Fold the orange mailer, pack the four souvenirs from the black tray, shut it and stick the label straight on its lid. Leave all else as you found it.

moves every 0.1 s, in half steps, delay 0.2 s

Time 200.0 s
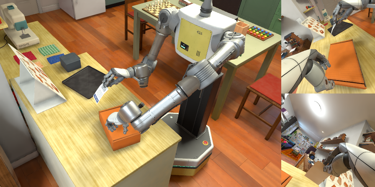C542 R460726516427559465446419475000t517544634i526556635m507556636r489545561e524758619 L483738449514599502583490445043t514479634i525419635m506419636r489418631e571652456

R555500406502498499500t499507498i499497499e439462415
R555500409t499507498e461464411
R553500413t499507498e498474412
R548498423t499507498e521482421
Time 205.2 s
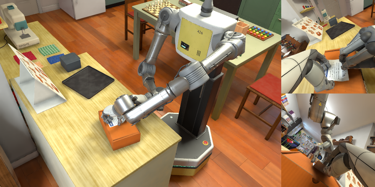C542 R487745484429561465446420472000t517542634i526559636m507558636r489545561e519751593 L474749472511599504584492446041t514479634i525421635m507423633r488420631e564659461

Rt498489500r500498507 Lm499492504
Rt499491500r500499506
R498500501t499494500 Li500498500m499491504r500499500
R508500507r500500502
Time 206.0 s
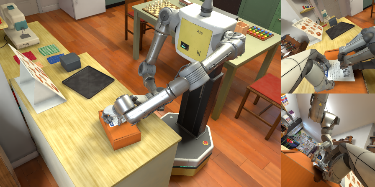C542 R488746485428560465446420472024t515528634i526567636m507567636r489543571e519752594 L474749472511599504583492445040t514479634i525422635m507424633r489421631e564658461

Rt500502500 Li499494501m499484506
Rt500502500 Lm499483506
Rt500502500 Li500494500m499483505
Rt500503500 Lm500483505
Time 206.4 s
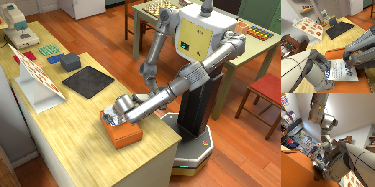C542 R492745487428560465447420472021t515530634i526567636m507567636r489543571e521753595 L474749472511599503584492446041t514479634i525420636m506423634r488419632e564658461

Lm500482505
R497502497t500502500 Li500498501
R496502495 Lm500481506
Li500499501
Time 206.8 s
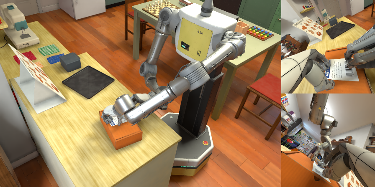C542 R492745487429561465446420472018t516533634i526567636m507567636r489543571e522753595 L474749472511599503584492446043t514479634i525417635m506422634r488418632e564658461

R497502500 Lm501481505r500501499
Li500501500m501481505
Lm501480505
R506496511 L507520502499498493500
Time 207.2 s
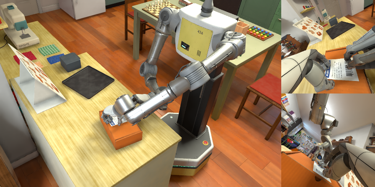C542 R492746486429561465446420472017t516534634i526567636m507567636r489543571e522753594 L474748472511599503584493446043t514479634i525417636m506422635r488419631e564658461

R525486537 L508498507499488493500i500502500
R538478562t500498500i500502500m500502500e508514542 L518480516498478494500m501480505
R526470577t499495500i500506500m500506500 L549484532498472494500
R507466582t499492500i500509500m500509500 L566494540499466496500m500498500
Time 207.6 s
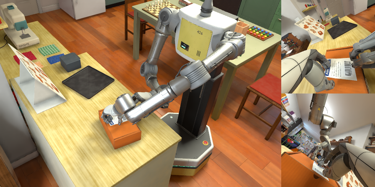C542 R495744491429561465446421472017t516534634i526567636m507567636r489543571e523754597 L475747472512599504587492451048t514479634i525419636m507410638r488419631e565656460

R490464586t498490500i500510500m500510500 L545508530500464500500m499513497
R478464584t498489500i500510500m500510500 L517520517500468500500m499516496
R470466581t498489500i500510500m500510500e473496565 L501528507500480497500m500513496
R469466582t498489500i500511500m500511500e470492565 L500526503500490497500m500506498
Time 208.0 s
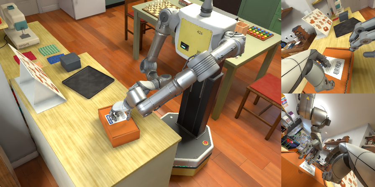C542 R496737508429561465446421472038t514524634i526578636m507578636r489543571e522756610 L484747479511599506596491475048t514479634i525419636m507411638r488419631e570643458

R472466582t498489500i500511500m500511500e475490567 L503522500m500501501
R475470571t498489500i500511500m500511500e481490559 L507514499500498497500m500499502r500500501
R485484538t498490499i500510499m500511499 L508492501500490497500
Rt498490499i500510500m500510499 L518476509500480497500i499497500m500498502
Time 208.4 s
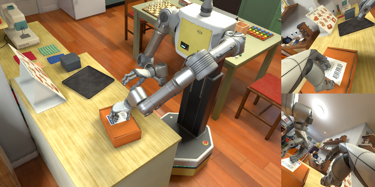C542 R490729526429561464446421472066t512510635i526592636m507592636r489543571e517755626 L483749479510599507598491482041t514479634i525422635m506422634r488420631e569643459

Rt498489499i500511500m500510500 L543476527500470497500
Rt498489499i500511500m500510500 L561490541500466497500
Rt499492499i499505500m500509500 L542508533499464498500i500501500
Ri500503500 L514522517500468500500
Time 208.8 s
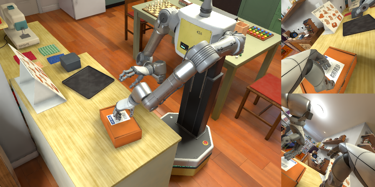C542 R488728528429561465446421472094t510496634i526607636m507606635r489543571e516754630 L490746483510599510599490499043t514479634i524419635m507420636r488419632e569633461

R500500500 L499528506500480500500e480518511
L500524500499492498500e490526498
L504518502
Ri500502499 L506510501500500497500i501498500m500496501
